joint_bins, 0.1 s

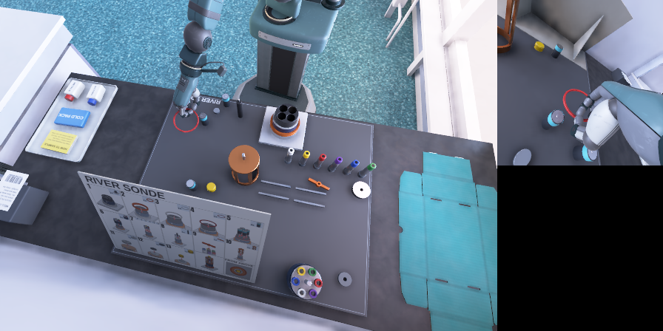R joints 18 20 120 3 0, 562 -143 68, 0 0 -100, 95 -30 0, 0, tips 17 37 106, 19 52 108, 7 44 65. Torso joints 484. Base. Camera 909 216 732, -33 -15 -93, -36 93 -2

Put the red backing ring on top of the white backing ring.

122 118 135 130 128 1 128 128 128 128 128 128 128 128 128 128 128 128 128
